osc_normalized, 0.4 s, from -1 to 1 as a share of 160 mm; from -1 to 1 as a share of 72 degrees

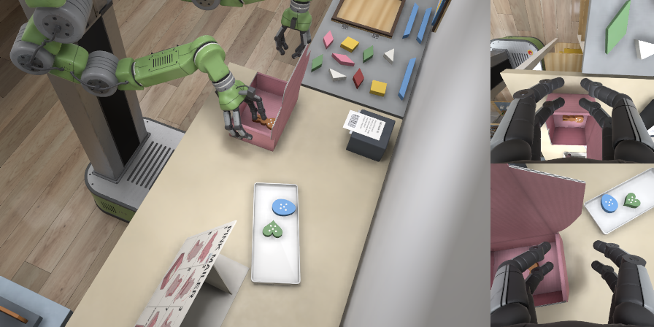R 530 -94 129, 56 -7 -83, -13 -99 0, 64, tips 19 -40 147, 18 40 147, -18 40 147, -18 -40 147. L 522 260 111, 0 -21 -98, 100 2 0, 24, tips 18 20 146, 18 -20 147, -18 -20 147, -18 19 147. Base. Camera 801 -836 1179, -19 50 -85, 92 39 2

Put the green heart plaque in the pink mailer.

[0.207, -0.642, -0.051, 0.020, 0.088, -0.172, -0.03, 0.000, 0.000, 0.000, 0.000, 0.000, 0.000, 0.000, 0.000, 0.000, 0.000, 0.000, 0.000, 0.000, 0.000, 0.000, 0.000, 0.000, 0.000, 0.61, 0.000, 0.000, 0.000, 0.000, 0.000, 0.000, 0.000, 0.000, 0.000, 0.000, 0.000, 0.000, 0.000, 0.000, 0.000]
